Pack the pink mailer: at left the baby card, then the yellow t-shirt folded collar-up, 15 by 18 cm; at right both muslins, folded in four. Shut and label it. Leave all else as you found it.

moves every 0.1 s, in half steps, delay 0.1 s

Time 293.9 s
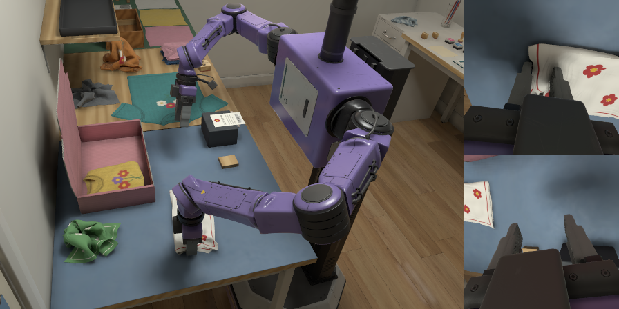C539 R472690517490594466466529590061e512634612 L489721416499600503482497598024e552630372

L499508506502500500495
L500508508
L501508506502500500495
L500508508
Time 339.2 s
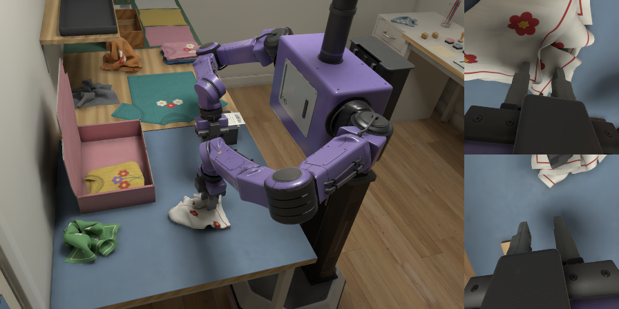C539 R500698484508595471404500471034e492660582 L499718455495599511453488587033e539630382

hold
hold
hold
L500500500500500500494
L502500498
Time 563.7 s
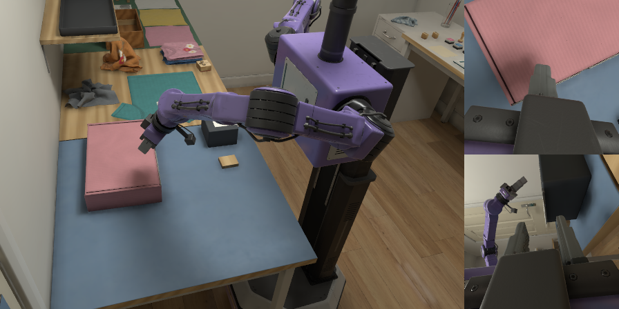C539 R530702559427501432498600503041e580622617 L448685473451585518534500594000e528602409

R505508487e498518502
hold
hold
hold
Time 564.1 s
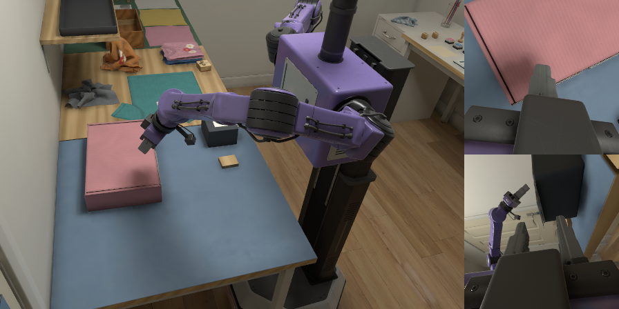C539 R531704557423499436499600500041e580624617 L448685473451585518534500594000e528602409

hold
hold
R493498493500500498497
R483496487
R475494479500500500497
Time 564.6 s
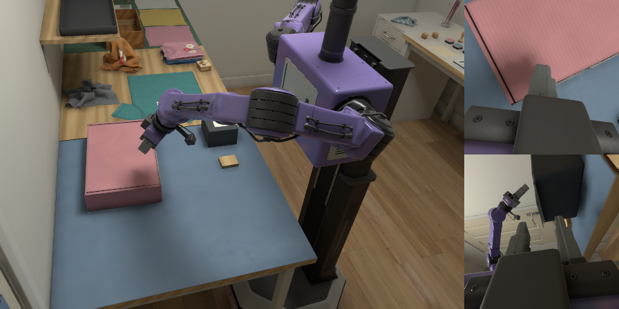C539 R530703556423500436500600500038e579624617 L448685473451585518534500594000e528602409

R470494475
R470496475500500500497
R473498479
R476500480500500500497
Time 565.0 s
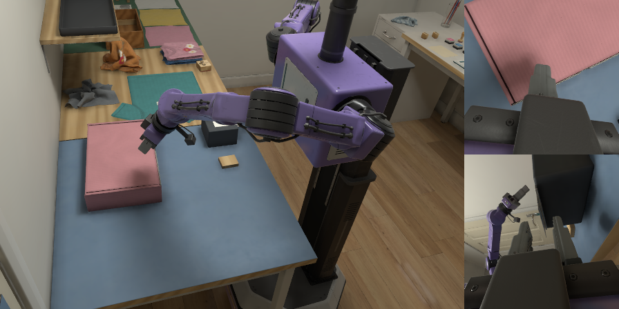C539 R525703552423500436500600500032e579625618 L448685473451585518534500594000e528602409

R478500484
R483500487500500500497
R488500490
R494500493500500500497
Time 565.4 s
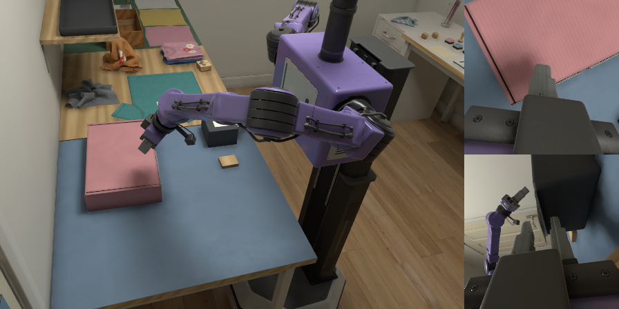C539 R522703549423500436500600500026e578627618 L448685473451585518534500594000e528602409

hold
R500500500500500500497
hold
R500500500500500500497
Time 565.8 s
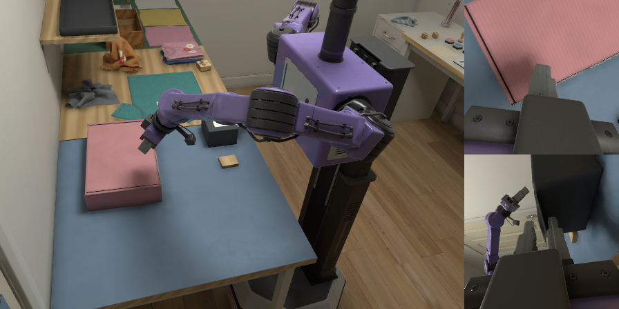C539 R521703549423500436500600500020e578627618 L448685473451585518534500594000e528602409

R500500500500500500495
R502500500500500500495
R500500500500500500495
R500500500500500500497
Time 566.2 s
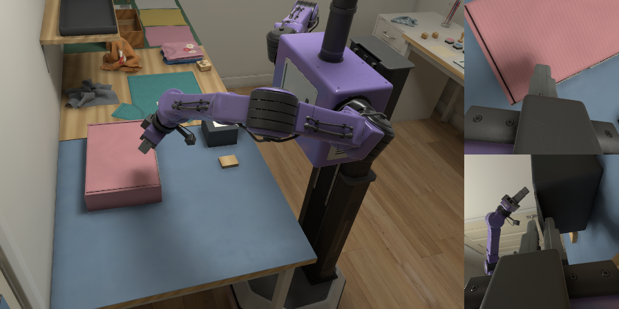C539 R521703549423500436500600500009e578627618 L448685473451585518534500594000e528602409

R500500500500500500497
hold
R500500500500500500497
hold
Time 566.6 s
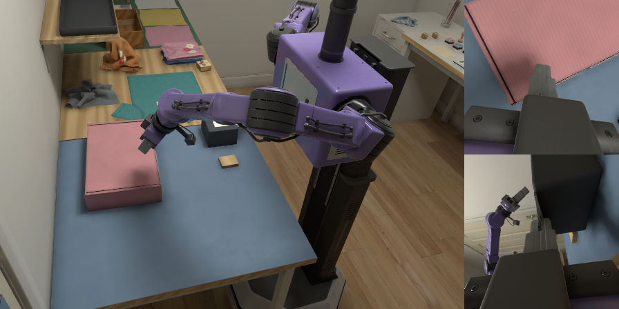C539 R521703549423500436500600500000e578627618 L448685473451585518534500594000e528602409

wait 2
R502500500
R502498502
R504496501
R507494503
R509492502
